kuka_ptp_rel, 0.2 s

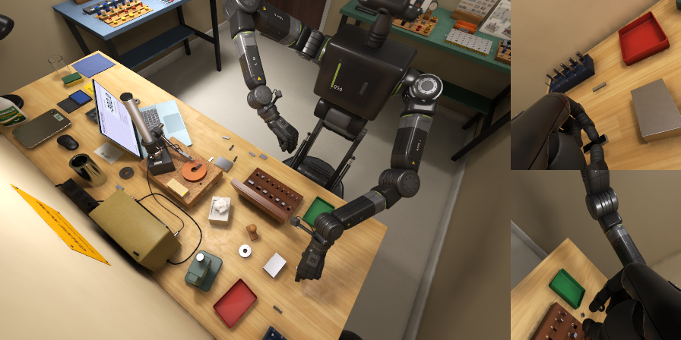R joints 132 36 -147 117 9 20 72, 390 -67 994, 15 23 -96, -7 97 22, 2, tips 15 34 124, 16 60 126, 6 43 74, -10 40 66, -21 39 59. L joints 58 20 -57 55 25 -57 48, 683 208 804, 6 1 -100, -98 -20 -6, 0, tips 17 -35 106, 19 -55 108, 7 -45 63, -10 -43 55, -22 -42 51. Torso joints 303. Base. Camera 926 139 1712, -45 -29 -84, -59 80 4

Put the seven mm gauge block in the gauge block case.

R: PTP_REL {A1 -0.03, A2 -0.02, A3 -0.02, A4 -0.07, A5 0.09, A6 0.03, A7 -0.11}
R: GRIP(2.4)
